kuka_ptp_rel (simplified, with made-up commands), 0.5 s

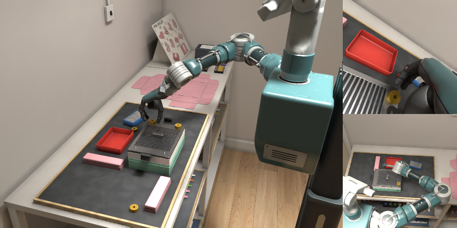R joints 93 53 -100 119 52 -70 76, 535 -136 117, -1 0 -100, 100 -2 -1, 38, tips 15 20 125, 24 73 126, 6 73 126, -10 40 66, -21 39 60. Torso joints 650. Base. Camera 20 855 743, 35 -81 -48, -91 -41 2

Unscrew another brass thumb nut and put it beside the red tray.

PTP_REL {A1 -4.16, A2 -14.27, A3 4.30, A4 -8.31, A5 3.62, A6 -32.37, A7 42.04}
GRIP(6.1)
SET_thumb({thumb_x 0.1, thumb_y 5.2, thumb_z 0.0})
SET_index({index_x 0.1, index_y -8.4, index_z 0.1})
SET_middle({middle_x 0.0, middle_y -7.2, middle_z 0.0})
SET_torso({t1 1.1})
